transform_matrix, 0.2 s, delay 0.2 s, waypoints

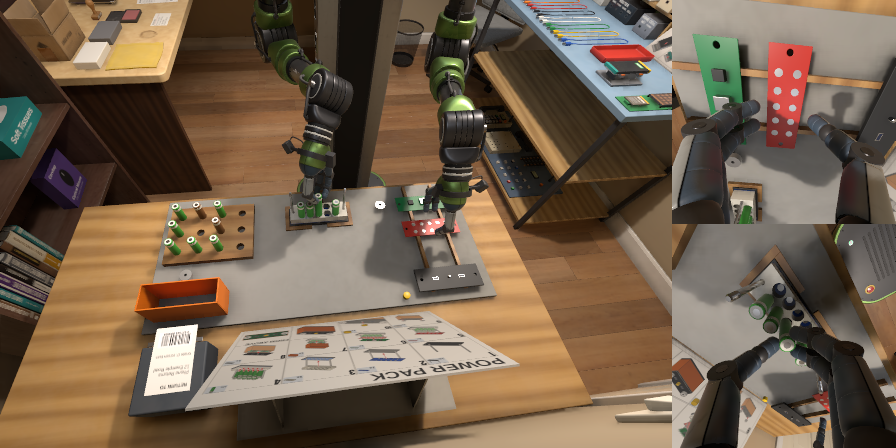R 440 -168 104, 17 1 -99, -83 55 -14, 9, tips 0 -13 145, 12 14 146, -12 14 146. L 507 123 63, -2 -1 -100, 100 0 -2, 52, tips 0 35 146, 12 -34 147, -12 -34 147. Base. Camera 900 -199 688, -54 9 -84, 12 99 3
right matrix: -0.537 -0.826 0.170 0.440 -0.837 0.546 0.013 -0.168 -0.104 -0.135 -0.985 0.104; gripper: 0.009; thumb: 0.000 -0.013 0.145; index: 0.012 0.014 0.146; middle: -0.012 0.014 0.146
left matrix: 0.001 1.000 -0.022 0.507 1.000 -0.001 -0.007 0.123 -0.007 -0.022 -1.000 0.063; gripper: 0.052; thumb: 0.000 0.035 0.146; index: 0.012 -0.034 0.147; middle: -0.012 -0.034 0.147
base: 0.000 0.000 0.000

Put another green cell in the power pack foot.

right matrix: -0.545 -0.837 0.051 0.445 -0.837 0.547 0.016 -0.169 -0.041 -0.034 -0.999 0.100; gripper: 0.000; thumb: 0.000 -0.008 0.144; index: 0.012 0.010 0.144; middle: -0.012 0.009 0.145
left matrix: 0.001 1.000 -0.021 0.506 1.000 -0.001 -0.007 0.123 -0.007 -0.021 -1.000 0.062; gripper: 0.053; thumb: 0.000 0.036 0.146; index: 0.012 -0.035 0.147; middle: -0.012 -0.035 0.147
base: 0.001 -0.001 0.000
